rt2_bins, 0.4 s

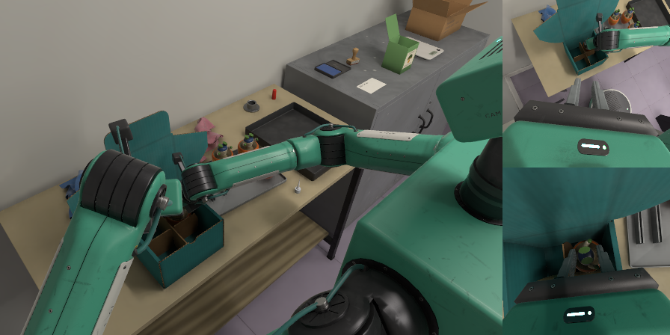R 674 116 103, 55 2 -84, 2 -100 -1, 39. L 430 296 433, 47 -33 -82, -56 -83 1, 22. Base. Camera 31 467 906, 52 -52 -68, -68 -74 4

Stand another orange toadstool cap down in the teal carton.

0 120 120 162 128 128 123 164 128 128 128 128 128 128 204 128 128 128
